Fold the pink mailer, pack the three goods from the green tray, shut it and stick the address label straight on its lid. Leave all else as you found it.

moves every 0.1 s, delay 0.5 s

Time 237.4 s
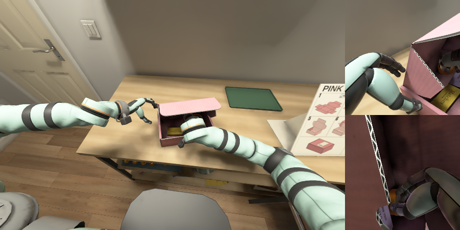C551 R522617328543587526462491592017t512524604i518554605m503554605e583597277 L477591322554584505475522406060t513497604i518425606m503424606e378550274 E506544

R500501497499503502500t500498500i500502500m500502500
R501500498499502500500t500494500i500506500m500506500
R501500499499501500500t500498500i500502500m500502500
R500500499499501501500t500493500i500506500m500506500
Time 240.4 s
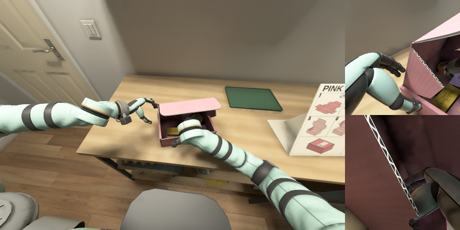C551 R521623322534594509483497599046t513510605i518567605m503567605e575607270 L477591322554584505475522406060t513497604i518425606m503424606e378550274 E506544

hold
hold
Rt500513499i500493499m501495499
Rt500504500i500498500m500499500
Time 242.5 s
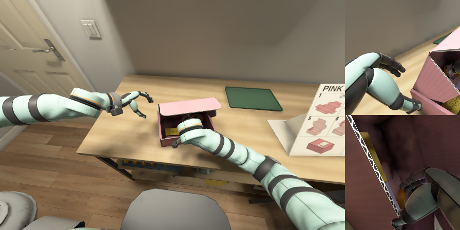C551 R519617323535592519471491595056t513505605i517573606m503573606e579603274 L471584325554584505475521406060t513497604i518425606m503424606e376542270 E506544

R513486489500483502500 L505480485495499510500
R513485488499482503500 L506482485495498510500
R513485488498482503500 L508484490495498510500
R513485488498482503500e533468483 L510486494495498509500
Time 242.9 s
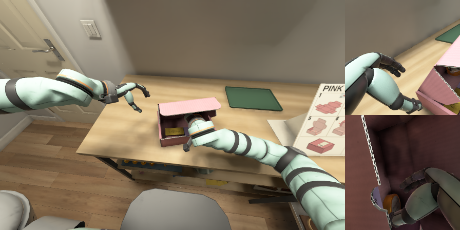C551 R521612326532587538447483583056t513505605i517573606m504573606e591593277 L470575324545589502475514404060t513497604i518425606m503424606e377535270 E506544

R513486488499482503500 L513488497495497508500
R516486488498483503500t500499500i500502500m500501500 L515491499495496508500
R525489486495485502500 L517494499495496508500
R535492483493487502500t500497500i500504500m500504500 L519496499495496508500
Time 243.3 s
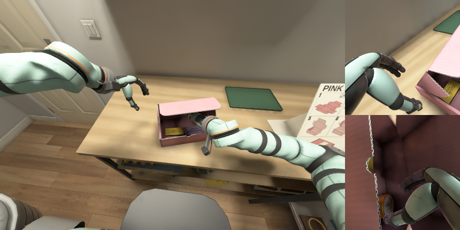C551 R526606322518587545428481566056t513505605i517573606m504573606e607582273 L471567318531595495475503403060t513497604i518425606m503424606e381529274 E506544

R545495480490489502500t500497500 L521497500495495507500
R550496483488492501500t500496500i500504500m500504500 L521498500495494507500
R542495501489494501500t500496500m500504500 L521499500495495507500
R530495522492495501500t500495500i501504500m500504500 L521499501495495506500
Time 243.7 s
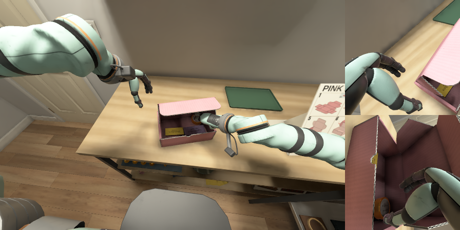C551 R531600317502589546413479545056t513505605i517573606m504573606e620569264 L476563317519597488480492402060t513497604i518425606m503424606e390524284 E506544

R516494541494496501500t500496500i500504500m500504500 L519501503496495505500
R506493553496497500500t500496500i500504500m500504500 L518502502497496504500
R499493556496497499500t500496500i500504500m500504500 L516502501498497503500
R492493553496496499500t500496499i500504499m500505499 L515502501499498502500
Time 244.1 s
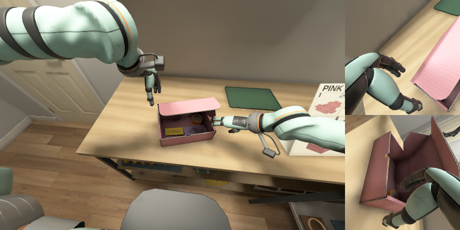C551 R549598310494594534407483532063t513502605i517577606m504577606e632547247 L485562317509598481489482402060t513497604i518425606m503424606e403518293 E506544

R478494546496495498500 L513503500
R466496540495493498500t500497499i500503499m500504500 L512503500500500500500
R455498535493492497500m500502500 L512504500
R449499532492491497500 L513504501
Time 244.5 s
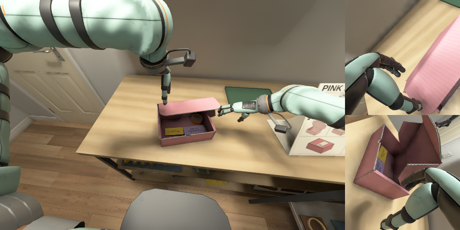C551 R558596326491597524405484527074t512496605i518583606m504582606e628549254 L494563318502597474498474403060t513497604i518425606m503424606e417513298 E506544

R447499531492491497500t500498500i500501500m500502500 L513504501
R451499527493491497500 L511503501
R470499514497495497500m500501500 L506501500
R490498502500499498500
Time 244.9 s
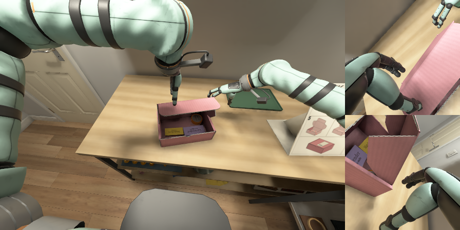C551 R549595347490598515403487520081t512492604i518587605m504587605e614554276 L500564319500596473500473404060t513497604i518425606m503424606e425513300 E506544

hold
hold
L500499499
hold
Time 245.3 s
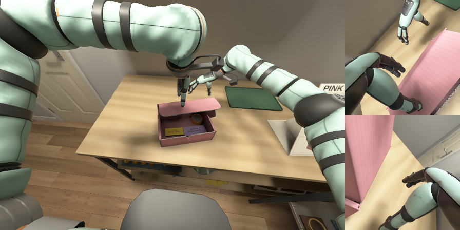C551 R528595360492600500400492506081t512489603i518589604m504589605e585554294 L506567320500596472500472404060t513497604i518425606m503424606e431514302 E506544

R497499499
L498499499
hold
hold
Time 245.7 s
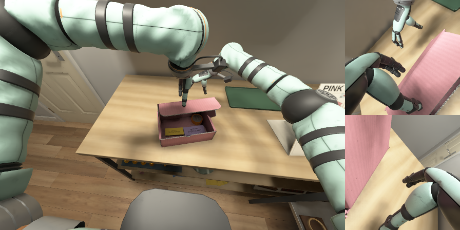C551 R525595361494600500400494505081t512489603i518589604m504589605e581554296 L507567320501596473500473404060t513497604i518425606m503424606e432514302 E506544

R500499498
Lt500501500i500499500m500499500
R496500496500498499500 L502499499500504500500
R490503493501496498500 L506500499501509500500
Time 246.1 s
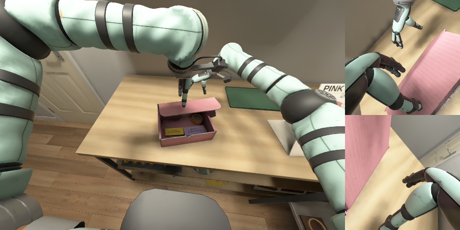C551 R525595361494600500400494505081t512489603i518589604m504589605e581554296 L507567320501596473500473404060t513497604i518425606m503424606e432514302 E506544

R487505491502495498500e494499502 L509502500502512500500t500502500i500498500m500498500
R486505490501494498500e493499502 L509502500502513500500t500501500i500499500m500499500
R486504490501494497500 L509502499502514499500t500503500i500497500m500497500
R486505490501494497500 L509503500501513499500t500501500i500499500m500499500
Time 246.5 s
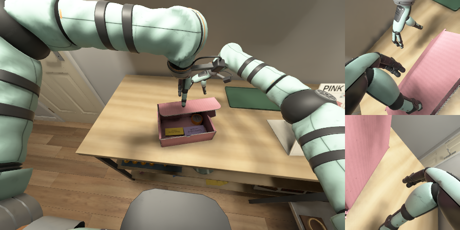C551 R525595360494600500400494505081t512489603i518589604m504589605e581554296 L507567320500596473499473404061t513497604i518424606m503424606e431514302 E506544

R486505490501495498500 L508503500501511500500t500503500i500498500m500498500
R486507490501496499500 L507506500501508500500
R487509490501498499500 L506508496503505499500
R488511490 L504509491506502498500
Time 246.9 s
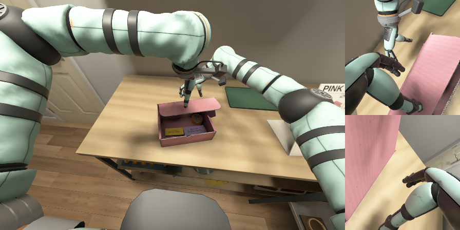C551 R519598357498600502400498497081t512489603i518589604m504589605e580553296 L511568320495597475482475405063t513499604i518423606m503423606e433517304 E506544

R489511490 L503510486508500497500
R491511490 L502511484509499496500i500500499e499507502
R493512491 L501511484509499496500e502508502
R494513492 L501512484509499497500
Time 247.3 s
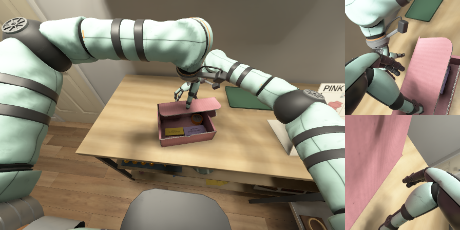C551 R513601353500600503401501490081t512489603i518589604m504589605e577555297 L514571321492597478467477408069t512502604i518420606m503421606e435522306 E506544

R497509494 L501511488512500496500
R499503496 L500508493515501495500
L499506496517501494500
L498506497517502494500t501499500i500500501
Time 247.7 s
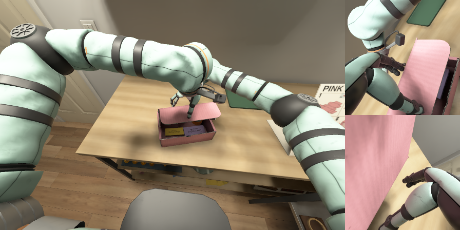C551 R509607350501600504401501490081t512489603i518589604m504589605e577558297 L516577316497599490467490406069t512502604i518420605m503420606e435525307 E506544

L498507498517503493500
L498507498517504493500
L498508499516504494500
L498508500515504494500
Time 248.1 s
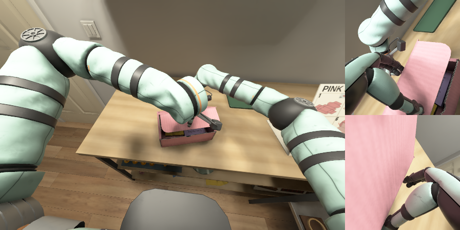C551 R508611348501600503401501490081t512489603i518589604m504589605e577560296 L516581313503599511466511406070t512502604i518420605m503420606e436526307 E506544

L498509503510503496500
L498511507
L498512510497499502500
L499513513492497504500t499498501
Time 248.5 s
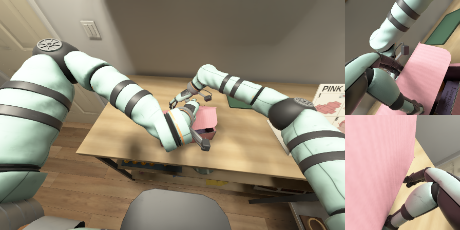C551 R508611348501600503401501490081t512489603i518589604m504589605e577561296 L516584313514592535464538415069t513502604i518420606m503420606e437531309 E506544

L499509510493497503500
Rt501500500 L499503504
hold
R500498499 Lt498497500
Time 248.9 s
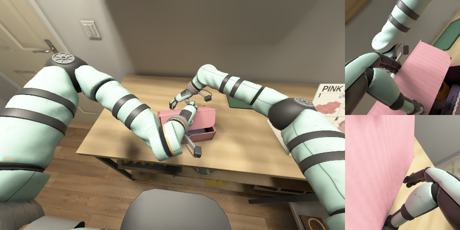C551 R508611348501600503401501490081t512489603i518589604m504589605e577561296 L515589316519588544463548420070t514502604i518420606m503420606e435538310 E506544

hold
Rt502500500 L500503501498500501500
L500507503493499503500
L501510502492499503500e501498500
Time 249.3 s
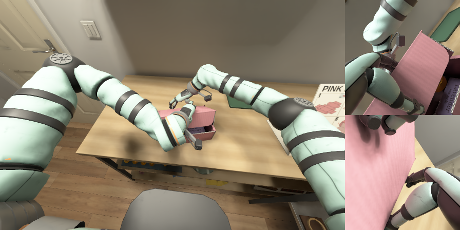C551 R508611348501600503401501490081t512489603i518589604m504589605e577561296 L515592319515591538464540416070t514502605i518420606m503420606e434538309 E506544

Rt501501500 L501512498494500502500t498497500
Rt501501500 L501513495495500502500i500502500
L501512492495499503500t498497500i501502500m500499500
L501510491492499504500i501504500
Rt502500500 L502507492489499505500
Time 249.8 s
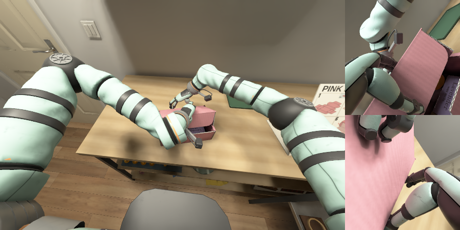C551 R508611348501600503401501490081t513489603i518589604m504589605e577561296 L514594320512594533464535413070t513502605i518419606m503420606e434538309 E506544

Rt501498499 L502503493486498505500i500505501m501501500
Rt501497498 L502499493484498506500t498497501i500505501m501502500
Rt499499500 L502497493484498506500t499500500i500503501m501502500
Rt499501502 L502498494484498505500t501501500i500503501m501503500
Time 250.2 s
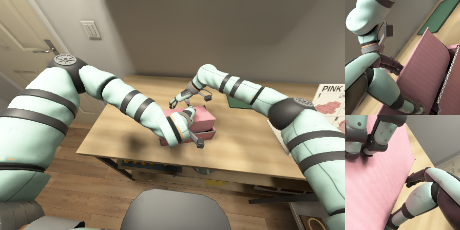C551 R508611348501600503401501490081t512489602i518589604m504589605e577561297 L515599318509596525464527411073t513503604i518416605m503419605e436539310 E506544

Rt499502502 L502500494485498505500t501506500i500498501m501499500
L502503494486498505500i500497500m500498500
L502504495489498503500t501504500i500496500m500497500
L500504497
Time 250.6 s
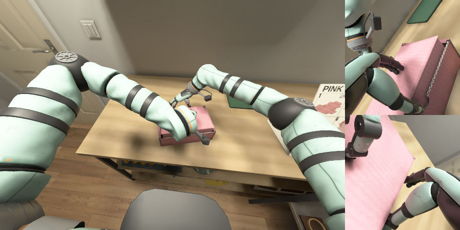C551 R508611348501600503401501490081t514488602i518589604m504589605e577560296 L516601314501600506466506406070t511500604i518419605m503417605e438537309 E506544

L499503498
Lm500500501
hold
Lm500501502
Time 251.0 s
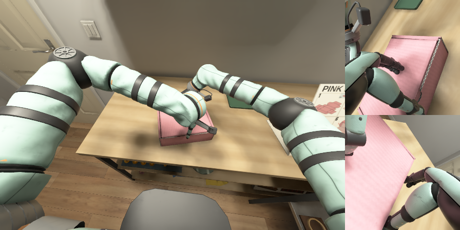C551 R508611348501600503401501490081t513489603i518589604m504589605e577560296 L516602311494598483470482406076t512505605i518418606m504416605e440535309 E506544

Li500499500m500503502
R502493502 L498492499t500497500i500502500m500503501
R505483506500501500500 L497477499499502500500i500502500m500503501
R508476507501502501500 L485471502502509499500t500496500m500504500
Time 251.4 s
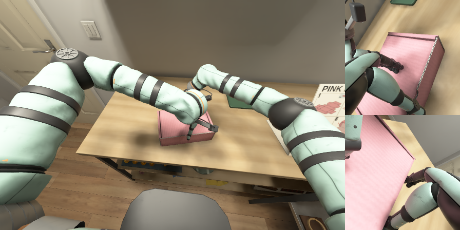C551 R508611348501600504401501490081t513489603i518589604m504589605e577561297 L517603311494598480470479407079t513506605i518415606m504414604e441536310 E506544

R511474505502503502500 L468478506505518498500t500497500i500499499
R516474500503505503500 L455486508506524498500t500496500i500502499m500504500
R521474497505507504500 L449490510507527498500i500496499m500501500
R524474495506508505500 L448491510508529497500t500490501i500499500m500503500
R526474494506508506500 L448491510508529497500t500497500i500495498m500504500
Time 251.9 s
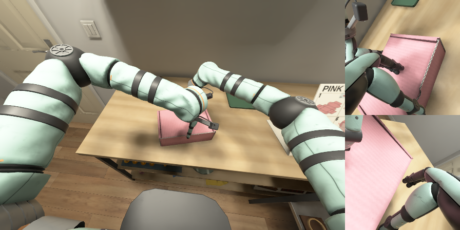C551 R509608349501600503400501490081t513489603i518589604m504589605e577559296 L516598311494598479469478407073t513504605i518419607m503417606e439533309 E506544

R526474494506507506500e531491484 L448492510507529498500t500498499i500503498m500505499
R526474494505507506500 L448492510507529498500t500500499m500505500
R526474494505508506500 L447492511507529497500t500498499i500504498m500505500
R526474494506508505500 L447491512507529497500t500499500i500502499m500501500
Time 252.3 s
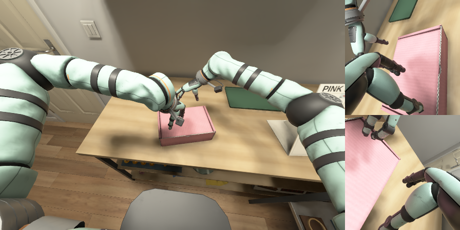C551 R516597351497600509400497498081t513489603i518589604m504589605e587554294 L499591315492599491439488421065t513499605i517423607m503421606e414535303 E506544

R519481495504505504500 L462493509506521498500t500491500i500501500m500503500
R508492498 L484496504503509499500t500498500i500502500m500501500
R502498500 Lt500495500i500504500m500502500
R500499500500500500500 Lt500502500
